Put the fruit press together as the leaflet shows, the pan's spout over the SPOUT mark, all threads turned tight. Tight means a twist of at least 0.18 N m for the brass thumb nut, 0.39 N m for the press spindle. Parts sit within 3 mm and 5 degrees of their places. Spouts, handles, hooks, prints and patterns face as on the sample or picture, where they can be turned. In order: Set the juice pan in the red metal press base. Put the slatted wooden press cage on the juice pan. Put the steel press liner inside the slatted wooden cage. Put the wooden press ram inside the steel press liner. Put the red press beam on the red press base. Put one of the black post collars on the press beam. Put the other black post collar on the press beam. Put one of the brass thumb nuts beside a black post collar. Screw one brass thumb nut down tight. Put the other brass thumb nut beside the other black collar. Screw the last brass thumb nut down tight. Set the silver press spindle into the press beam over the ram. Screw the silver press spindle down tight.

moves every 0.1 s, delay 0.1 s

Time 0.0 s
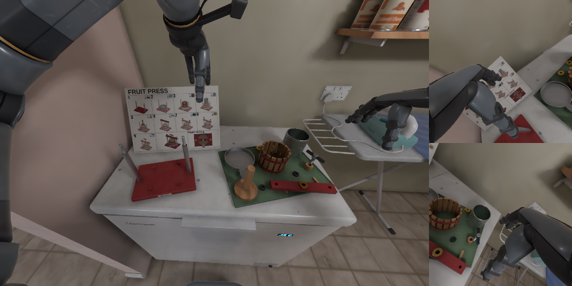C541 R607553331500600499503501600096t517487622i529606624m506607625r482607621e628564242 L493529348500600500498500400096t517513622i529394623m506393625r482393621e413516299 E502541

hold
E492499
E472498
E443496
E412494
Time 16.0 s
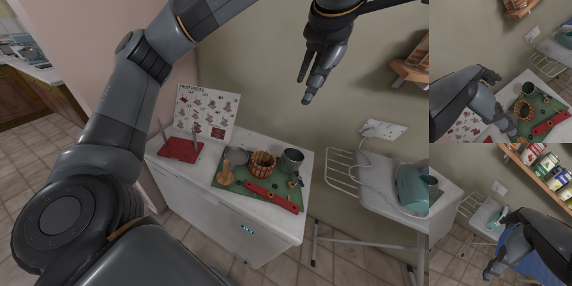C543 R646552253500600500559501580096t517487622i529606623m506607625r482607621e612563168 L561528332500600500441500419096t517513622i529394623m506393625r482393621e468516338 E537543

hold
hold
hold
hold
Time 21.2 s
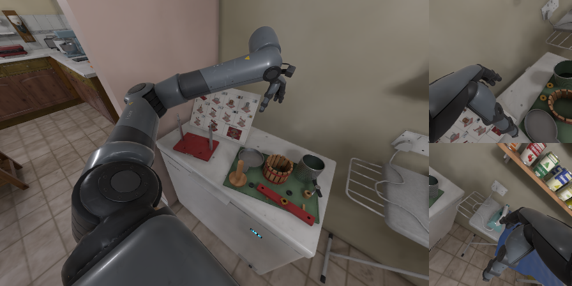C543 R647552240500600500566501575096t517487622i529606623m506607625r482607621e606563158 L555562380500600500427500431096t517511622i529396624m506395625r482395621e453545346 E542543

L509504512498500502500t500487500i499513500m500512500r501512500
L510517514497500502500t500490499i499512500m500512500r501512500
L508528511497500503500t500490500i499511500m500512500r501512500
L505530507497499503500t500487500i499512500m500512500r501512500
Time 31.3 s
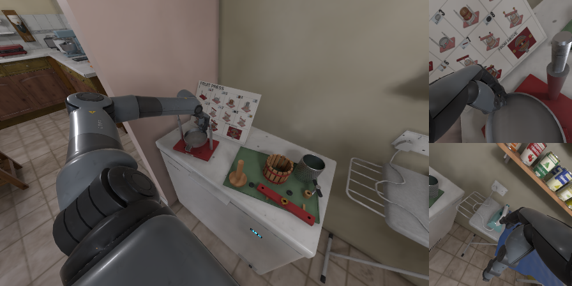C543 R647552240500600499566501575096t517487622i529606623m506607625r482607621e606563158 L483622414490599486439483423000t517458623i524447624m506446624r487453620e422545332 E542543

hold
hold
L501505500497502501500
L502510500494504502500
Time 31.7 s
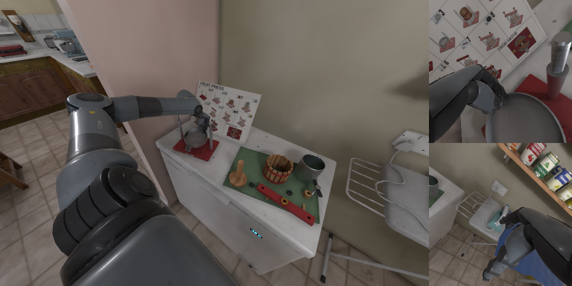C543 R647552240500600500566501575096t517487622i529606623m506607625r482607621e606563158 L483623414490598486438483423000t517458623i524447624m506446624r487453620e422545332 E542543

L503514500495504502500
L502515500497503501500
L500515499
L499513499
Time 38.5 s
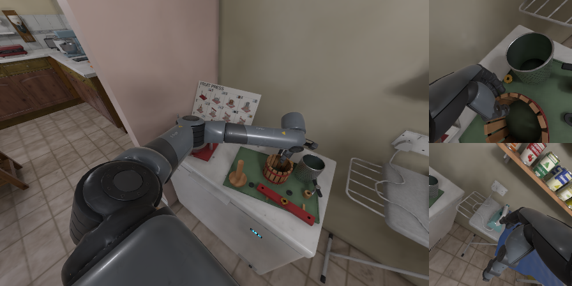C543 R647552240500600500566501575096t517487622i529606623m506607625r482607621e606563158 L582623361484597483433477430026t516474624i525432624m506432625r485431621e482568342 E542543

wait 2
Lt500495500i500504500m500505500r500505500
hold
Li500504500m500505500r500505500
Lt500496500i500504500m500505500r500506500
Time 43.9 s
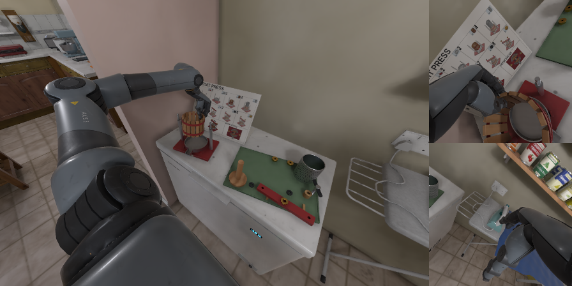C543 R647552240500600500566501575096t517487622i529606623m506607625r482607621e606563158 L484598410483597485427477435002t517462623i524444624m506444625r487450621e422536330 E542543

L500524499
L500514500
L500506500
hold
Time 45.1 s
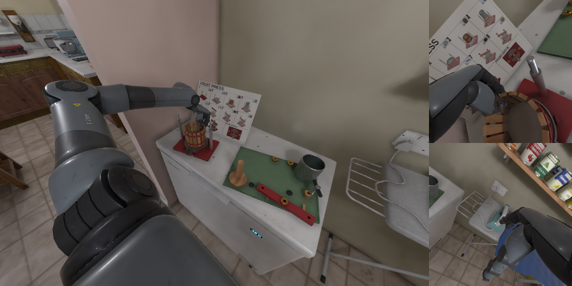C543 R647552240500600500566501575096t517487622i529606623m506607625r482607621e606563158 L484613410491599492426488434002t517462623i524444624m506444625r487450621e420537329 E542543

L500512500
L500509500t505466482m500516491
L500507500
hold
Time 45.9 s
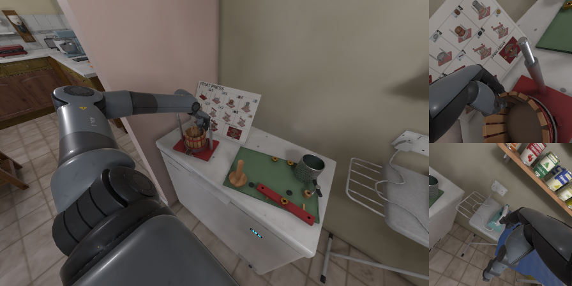C543 R647552240500600500566501575096t517487622i529606623m506607625r482607621e606563158 L484619410491599492426488434002t517462623i524444624m506444625r487450621e420540330 E542543

L500499500
L500500500501500499500
L500502501
hold
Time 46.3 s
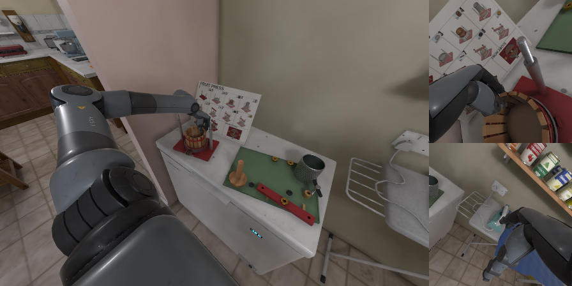C543 R647552240500600500566501575096t517487622i529606623m506607625r482607621e606563158 L484619410492599493425490434002t517462623i524444624m506444625r487450621e420540330 E542543

hold
hold
L500502500t504473488i499516493m500512494r500503499
Lt501491497i500506498m500504498r500501500
Lt500501500i500499500m500499500r500499500
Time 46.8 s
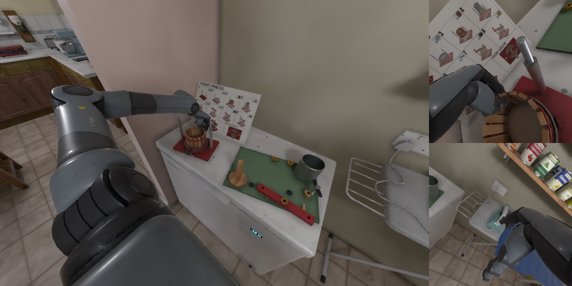C543 R647552240500600500566501575096t517487622i529606623m506607625r482607621e606563159 L484619410492599494425490434002t517462623i524444624m506444625r487450621e420540330 E542543

Lt500501500r500498500
Lt500501500i500498500m500498500r500497500
Lt500501500i500498500m500497500r500497500
Lt500505500i501494500m500494500r499493500
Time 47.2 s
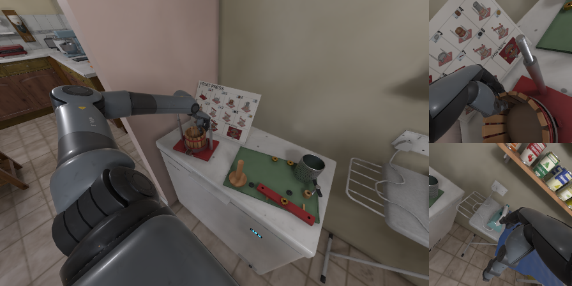C543 R647552240500600500566501575096t517487622i529606623m506607625r482607621e606563158 L484620410492599493425490434007t517465623i525442625m506442625r487448621e420540330 E542543

Lt500511500i501490500m500490500r499484500
Lt500509500i501492500
hold
Lt500501500
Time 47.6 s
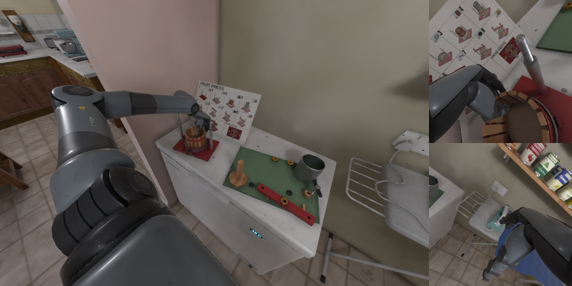C543 R647552240500600500566501575096t517487622i529606623m506607625r482607621e606563158 L484620410492599493426490434025t517474623i525433625m506433625r486433621e420540330 E542543

Li500499500
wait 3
L500489500t500499500m500501500r500503500
L500477500t501492498i500504499m500503499
L502467499t500498500i500502500m500503500r500502500
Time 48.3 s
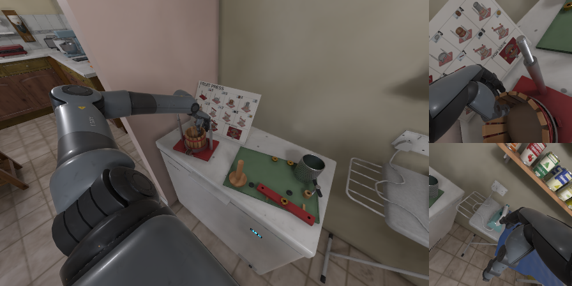C543 R647552240500600499566501575096t517487622i529606623m506607625r482607621e606563158 L484618410492599493426490434026t517474623i525432625m506432625r486432621e420539329 E542543

L506463498t501494499i500503499m500502499
L518467496t501487497i499507499m500504499
L531476494t500501500i500500501m500501500
L542488492t500495499i500503500m500502500
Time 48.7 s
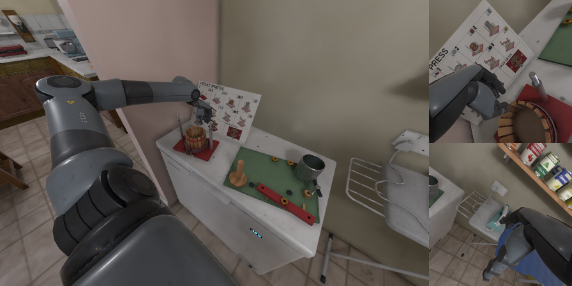C543 R647552240500600500566501575096t517487622i529606623m506607625r482607621e606563159 L488603410492599494426490434015t517467622i525436624m506435624r486434621e419534328 E542543

L548495491500499501500t499509502i500497501m500498501
L551499490
L551499489499499500500
L550499489e527518516
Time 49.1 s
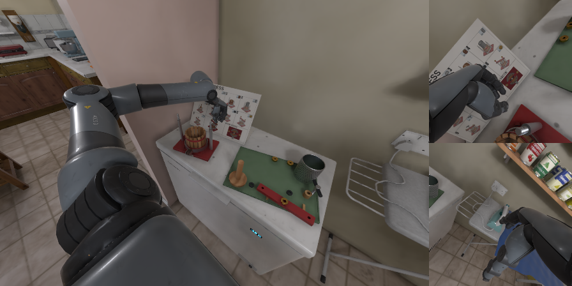C543 R647552240500600499566501575096t517487622i529606623m506607625r482607621e606563158 L508600406491599493426489433017t517469623i525436625m506435625r486434621e426543334 E542543

L550499489500499500500
L550499489
L550500488500499500500
L549499486
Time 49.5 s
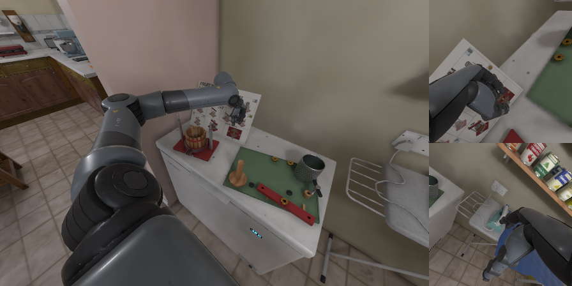C543 R647552240500600500566501575096t517487622i529606623m506607625r482607621e606563158 L531600401491599492427488432021t517472623i525435625m506435625r486434621e439551342 E542543

L548499484500499500500
L548499483
L547499481500499500500
L546499479e538503503
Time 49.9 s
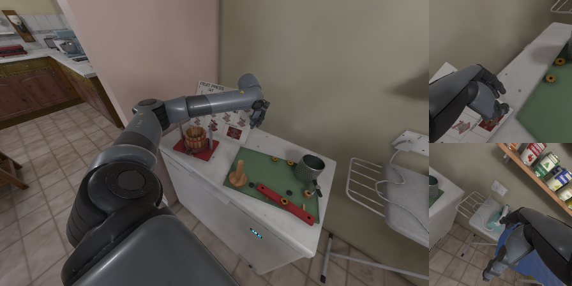C543 R647552240500600499566501575096t517487622i529606623m506607625r482607621e606563158 L552599394491599491429487431021t517472623i525435625m506435625r486434621e456556346 E542543

L546499478500499500500e539501501
L545499477500499500500e538503498
L544499475500499500500e539503496
L544499474500499500500e540500494
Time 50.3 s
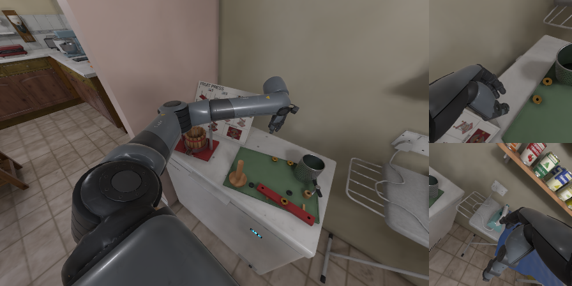C543 R647552240500600500566501575096t517487622i529606623m506607625r482607621e606563158 L573599385490599491430487430021t517472623i525435625m506435625r486434621e473558346 E542543

L544499473500499500500e539500491
L544499473500499500500e540499488
L543499473500499500500e541496486
L543499473
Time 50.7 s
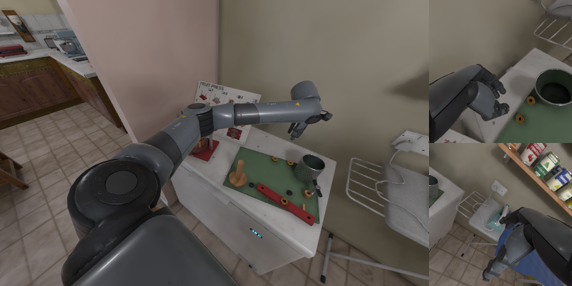C543 R647552240500600499566501575096t517487622i529606623m506607625r482607621e606563158 L593599373490599490431486429021t517472623i525435625m506435625r486434621e491558342 E542543

L541500474500499500500
L535504478
L528509483
L516513490
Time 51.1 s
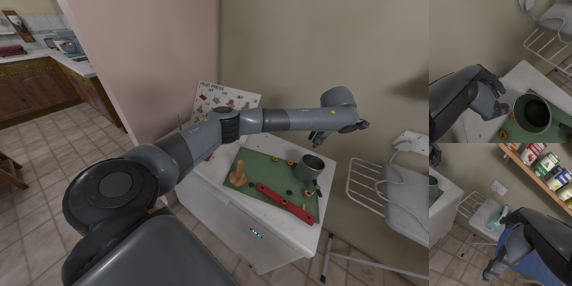C543 R647552240500600500566501575096t517487622i529606623m506607625r482607621e606563158 L610599362489599489432485428021t517472623i525435625m506435625r486434621e509556334 E542543

L506514497
L500510500
hold
hold
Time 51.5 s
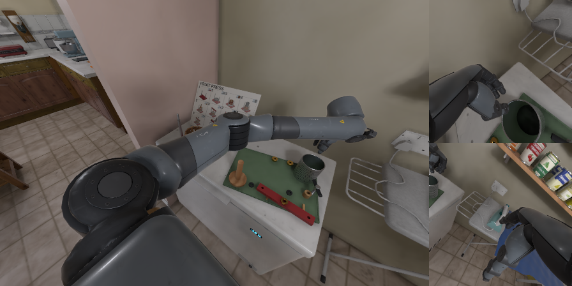C543 R647552240500600500566501575096t517487622i529606623m506607625r482607621e606563158 L615605359490599490432485428021t517472623i525435625m506435625r486434621e513558330 E542543

hold
L500509500499500500500
L500518500
L499521500
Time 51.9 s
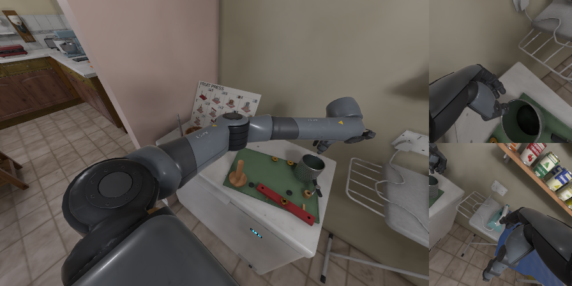C543 R647552240500600500566501575096t517487622i529606623m506607625r482607621e606563159 L615606359490599489432485428021t517472623i525435625m506435625r486434621e513559330 E542543

L500518500
L500514499
L500510499
L500506500
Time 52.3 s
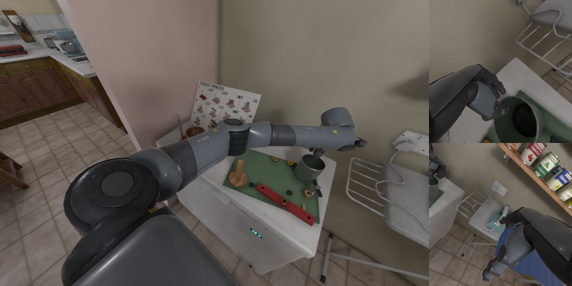C543 R647552240500600500566501575096t517487622i529606623m506607625r482607621e606563158 L615614359490599489432485428021t517472623i525435625m506435625r486434621e513562328 E542543

hold
hold
hold
Lt500495500i500505500m500505500r500505500
hold
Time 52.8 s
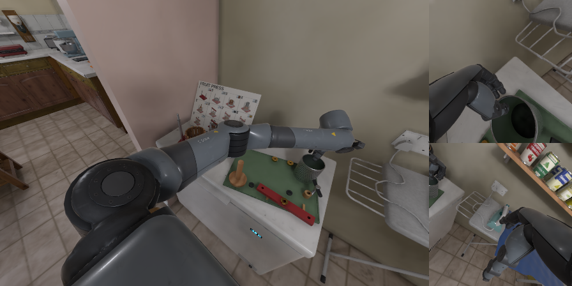C543 R647552240500600500566501575096t517487622i529606623m506607625r482607621e606563158 L615616359490599489432485428021t517472623i525435625m506435625r486434621e513563328 E542543

Li499505500m500505500r500505500
Lt500496500i499506500m500506500r500505500
Lt500497500m500505500r500505500
Lt500497501i499506500m500506500r500505500
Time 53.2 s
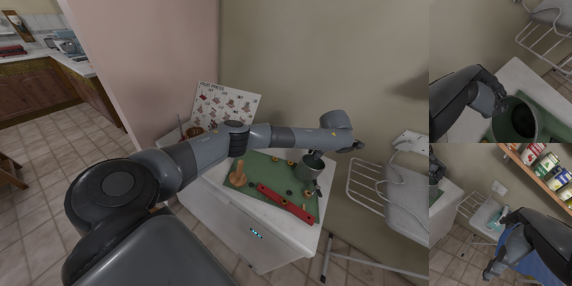C543 R647552240500600500566501575096t517487622i529606623m506607625r482607621e606563158 L615616359490599489432485428008t517466623i524442625m506442625r486441621e513563328 E542543

Lt500496501i499506500m500506500r500505500
Lt500496500r500505500
Lt500493499
Lt501490496i500506497m500503498r501506500
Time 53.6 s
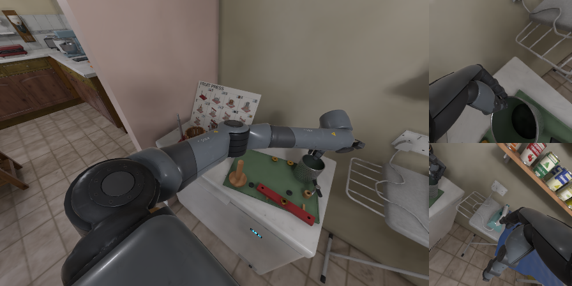C543 R647552240500600500566501575096t517487622i529606623m506607625r482607621e606563158 L615616359490599489432485428000t517464624i524447626m506447625r487447621e513563328 E542543

Lt503476490i499514494m500507496
Lt505464481i498521489m500511493
Lt506463479i498523488m500512493
L499493500t506463480i498523488
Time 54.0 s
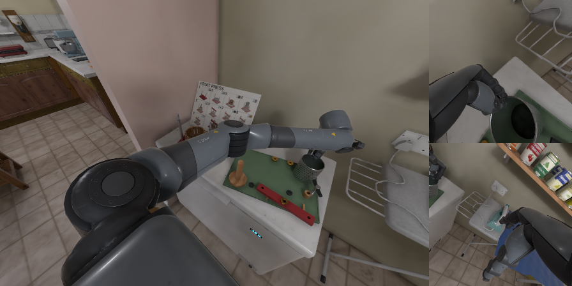C543 R647552240500600500566501575096t517487622i529606623m506607625r482607621e606563158 L615616359490599489432485428000t516461623i524448625m506448625r487452621e513563328 E542543

L498483500t507464480m500513493
L493475503e492487510
L485472505
L474473510
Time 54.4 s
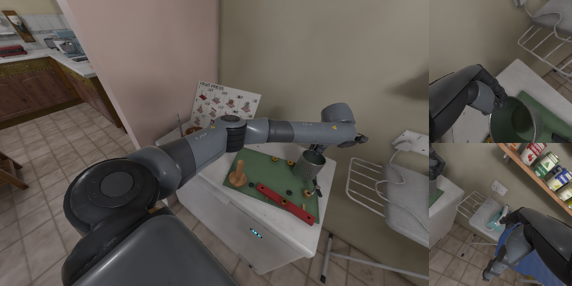C543 R647552240499600500566501575096t517487622i529606623m506607625r482607621e606563158 L613608360490599489432485428000t516460623i524448625m506447625r487452621e511560331 E542543

L464476514
L458477516
L455476516
L455475516
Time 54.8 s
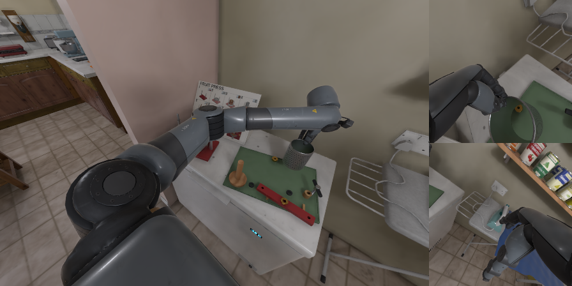C543 R647552240500600500566501575096t517487622i529606623m506607625r482607621e606563158 L597598366491599490432486428000t516460623i524448625m506447625r487452621e497558340 E542543

L456475517e460490513
L456476517e461489510
L456475517e461490507
L456476517e464488505
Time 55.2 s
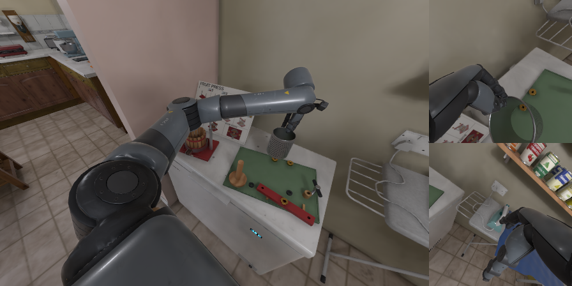C543 R647552240499600500566501575096t517487622i529606623m506607625r482607621e606563158 L578587373491599489432486428000t516460623i524448625m506447625r487452621e479555346 E542543

L456476517
L456475517
L456475517
L456476517
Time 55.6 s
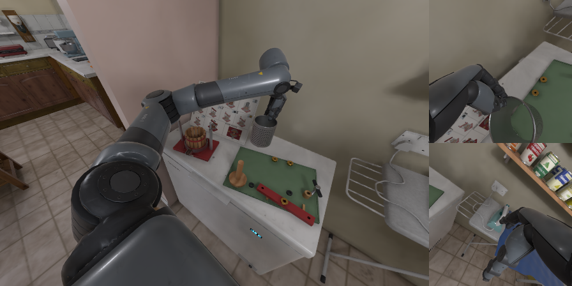C543 R647552240500600500566501575096t517487622i529606623m506607625r482607621e606563158 L558577381491599489432486428000t516460623i524448625m506447625r487452621e462550347 E542543

L456476516
L456477517t508464480r500502499
L456478517
L455480517e471482489
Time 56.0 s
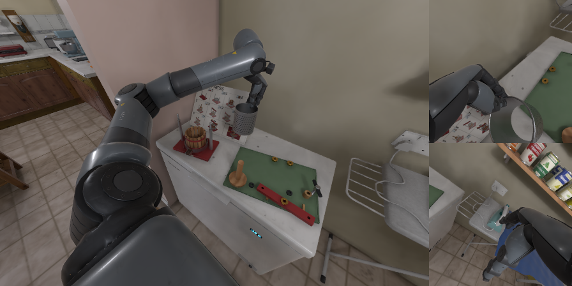C543 R647552240500600500566501575096t517487622i529606623m506607625r482607621e606563158 L539567388491599489432486428000t516460623i524448625m506447625r487452621e447545345 E542543

L454482518r500506497
L453486518
L452489518
L452493519
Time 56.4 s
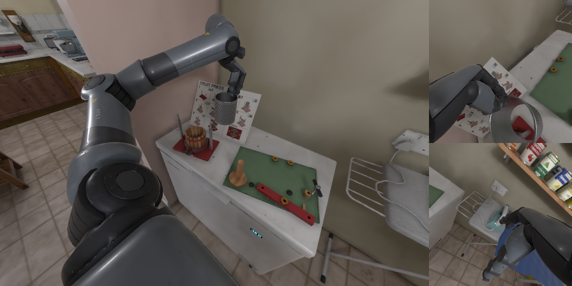C543 R647552240500600500566501575096t517487622i529606623m506607625r482607621e606563158 L518559396490599489432485428000t516460623i524448625m506448625r488455620e434537339 E542543

L451497519i498523488r500502499
L453503518
L456510517
L462515515
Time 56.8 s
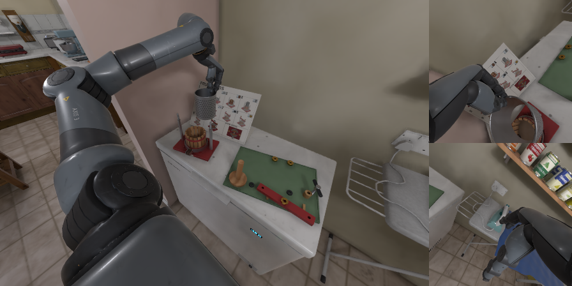C543 R647552240500600500566501575096t517487622i529606623m506607625r482607621e606563158 L497559404490599489432485428000t516460623i524448625m506448625r488455620e424531331 E542543

L470520511
L478525508
L485529506
L490532503
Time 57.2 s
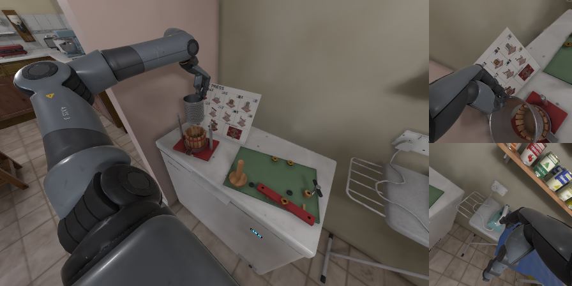C543 R647552240500600500566501575096t517487622i529606623m506607625r482607621e606563158 L484569409490599489432485428000t516460623i524448625m506448625r488455620e419527326 E542543

L494533501
L497530500
L500523500
L500514500
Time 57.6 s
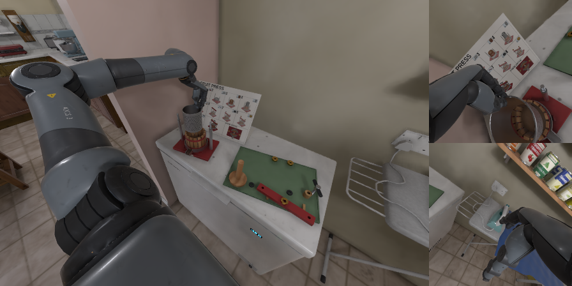C543 R647552240500600500566501575096t517487622i529606623m506607625r482607621e606563158 L482583410490599489432485428000t516460623i524448625m506448625r488455620e418527325 E542543

L500505499
hold
hold
hold
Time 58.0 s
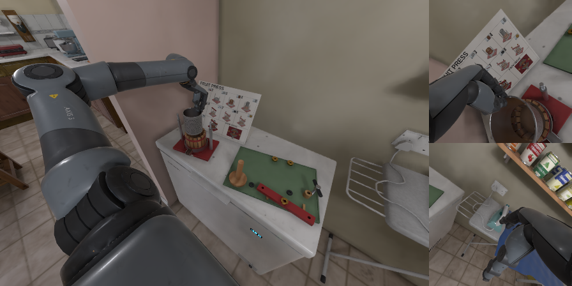C543 R647552240500600500566501575096t517487622i529606623m506607625r482607621e606563158 L482586410490599489432485428000t516460623i524448625m506448625r488455620e418528325 E542543

L500499500
hold
L501501500
L502502499499499499500
L502503499
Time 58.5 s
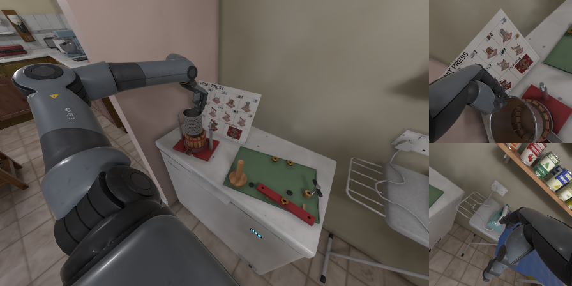C543 R647552240500600500566501575096t517487622i529606623m506607625r482607621e606563158 L482586410490599489432485428000t516460623i524448625m506448625r488455620e418528325 E542543

L501504499500500499500
L500504499
L500504499
L500504500
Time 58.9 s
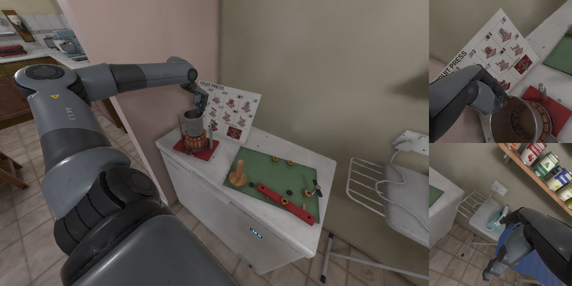C543 R647552240500600499566501575096t517487622i529606623m506607625r482607621e606563158 L483588409492599489432486428000t516460623i524448625m506448625r488455620e418528325 E542543

L500504500t508464480m500514492r500501500
L500503500
L500503499
L500502499
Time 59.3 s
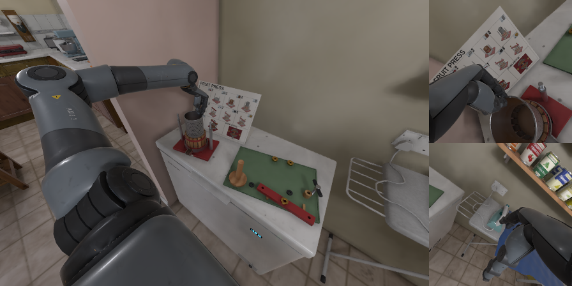C543 R647552240500600500566501575096t517487622i529606623m506607625r482607621e606563158 L483590409492599489432486428000t517460623i524448625m506448624r488454620e418529325 E542543

hold
hold
L500510500
L500522500
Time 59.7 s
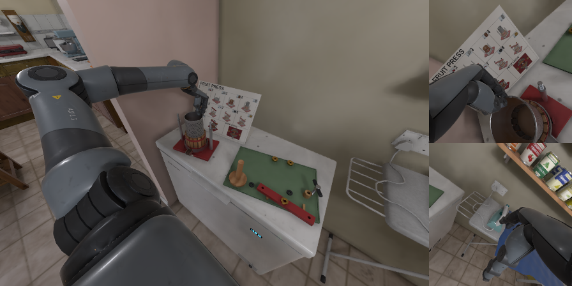C543 R647552240500600500566501575096t517487622i529606623m506607625r482607621e606563158 L483591409492599489432486428000t517461623i524448625m506448624r488455620e418529325 E542543

L500529500
L500529500
L499527500
L500523499
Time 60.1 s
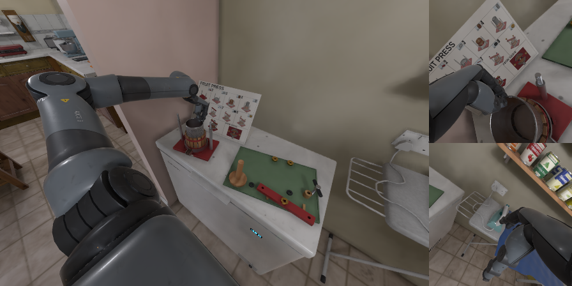C543 R647552240500600499566501575096t517487622i529606623m506607625r482607621e606563158 L483603409492599489432486428000t517461623i524448625m506448624r488455620e418533327 E542543

L500516499
L500511499
L499504500
L500500500
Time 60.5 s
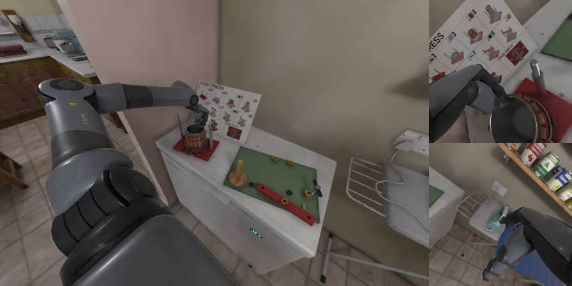C543 R647552240500600500566501575096t517487622i529606623m506607625r482607621e606563158 L483611409492599489432486428000t517461623i524448625m506448624r488455620e419536328 E542543

hold
hold
L500500500t504481492i499512494m500507496
Lt500501500i500501500m500501500r500501500
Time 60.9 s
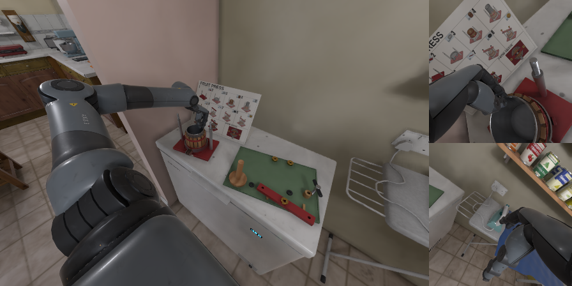C543 R647552240500600500566501575096t517487622i529606623m506607625r482607621e606563158 L483611409492599489432486428000t517461623i524448625m506448624r488455620e419536328 E542543

Li500499500m500499500r500499500
Lt500501500i500498500m500498500r500497500
Lt500500499i500497500m500497500r500496500
Lt500501500i500497500m500497500r500496500
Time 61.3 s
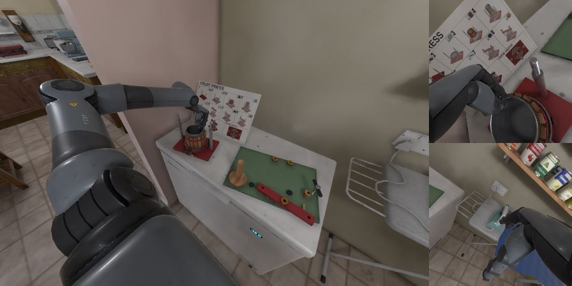C543 R647552240500600500566501575096t517487622i529606623m506607625r482607621e606563158 L482611410492599489432486428000t517464624i524447625m506447625r488454620e419536328 E542543

Lt500507500i501488500m500491500r499489501
Lt500510500i502484500m500490500r499485501
Lt500507500i502484499r499489500
Li501494500m500495500r499491500
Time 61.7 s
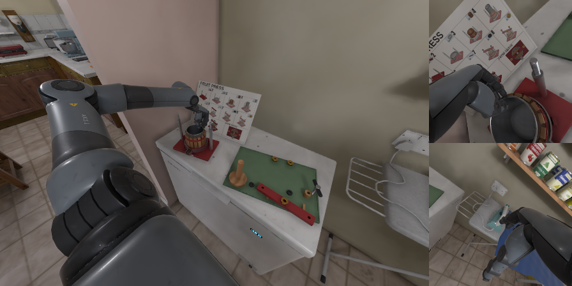C543 R647552240500600500566501575096t517487622i529606623m506607625r482607621e606563158 L482611410491599489432486428014t517469624i525438625m506439624r487444621e419536328 E542543

Li500501500
Li500504501
hold
Li500502500
